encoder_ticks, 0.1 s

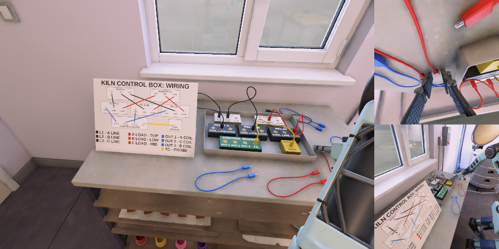R joints 31 43 -21 101 99 42 57, 581 -380 23, 74 -4 -67, 6 100 0, 26. Torso joints 241. Base. Camera 5 142 588, 77 6 -63, 8 -100 0
2400,2535,1807,3201,3174,2525,2702,26,241,0,0,2048

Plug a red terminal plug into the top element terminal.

2401,2539,1808,3199,3176,2525,2700,26,241,0,0,2048
